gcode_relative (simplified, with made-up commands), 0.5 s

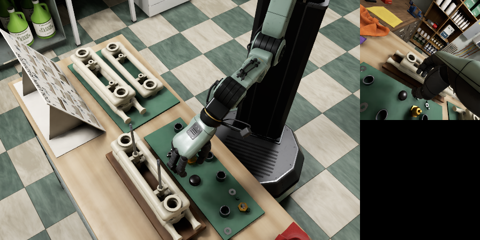R 670 -115 143, 1 -2 -100, 82 -57 2, 47, tips 20 23 149, 31 89 150, 8 90 150, -14 48 80. Base. Camera 1227 77 1126, -56 -23 -79, -38 93 0

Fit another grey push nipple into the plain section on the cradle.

G91 G1 X28.4 Y88.5 Z-28.2 A-0.5 B1.0 C1.3 S38.4
M100 (thumb) 0.0 3.5 -1.0
M100 (index) -0.5 -1.9 -0.5
M100 (middle) 0.0 -1.6 -0.4
M100 (ring) 0.0 1.0 -0.2
